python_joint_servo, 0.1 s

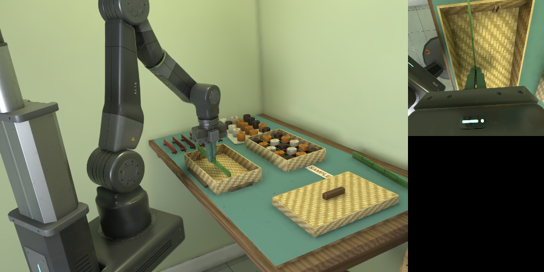R joints 6 23 112 3 44 -64, 399 -93 68, 2 3 -100, 83 -55 0, 2. Torso joints 427. Base. Camera -523 -711 554, 77 54 -34, 54 -84 -10
arm.servo_j([0.103, 0.403, 1.946, 0.049, 0.772, -1.125])
arm.gripper.move(0.002)
torso.move(0.427)
base.move(0.000, 0.000, 0.000)

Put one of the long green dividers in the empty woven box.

arm.servo_j([0.100, 0.416, 1.951, 0.044, 0.755, -1.119])
arm.gripper.move(0.000)
